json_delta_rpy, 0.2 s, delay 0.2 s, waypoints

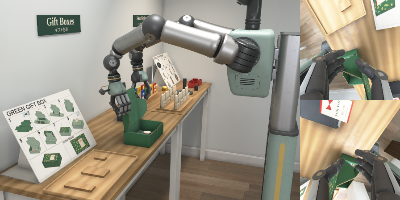R 618 -149 955, -16 -1 -99, -84 -53 14, 25, tips 0 -22 145, 23 21 147, 0 21 147, -23 21 147. L 609 168 955, -18 0 -98, 87 -47 -16, 26, tips 0 22 144, 23 -21 146, 0 -21 147, -23 -21 146. Base. Camera -15 1545 1408, 32 -91 -25, -94 -33 2

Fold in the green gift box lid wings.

{"right": {"position": {"x": 3.5, "y": 20.9, "z": -4.4}, "rotation": {"roll": -0.2, "pitch": 0.1, "yaw": -0.3}, "grip": 0.21, "thumb": {"thumb_x": 0.0, "thumb_y": -0.9, "thumb_z": 0.4}, "index": {"index_x": 0.0, "index_y": -0.2, "index_z": 0.1}, "middle": {"middle_x": 0.0, "middle_y": -0.2, "middle_z": 0.2}, "ring": {"ring_x": 0.0, "ring_y": -0.9, "ring_z": -0.4}}, "left": {"position": {"x": 13.8, "y": 8.7, "z": -5.2}, "rotation": {"roll": 0.0, "pitch": -2.6, "yaw": -2.2}, "grip": 0.21, "thumb": {"thumb_x": 0.0, "thumb_y": -0.5, "thumb_z": 0.1}, "index": {"index_x": 0.0, "index_y": -0.7, "index_z": 0.1}, "middle": {"middle_x": 0.0, "middle_y": -0.4, "middle_z": 0.0}, "ring": {"ring_x": 0.0, "ring_y": 0.2, "ring_z": 0.0}}, "base": {"forward": 0.2, "left": -0.1, "turn_left": 0.0}}
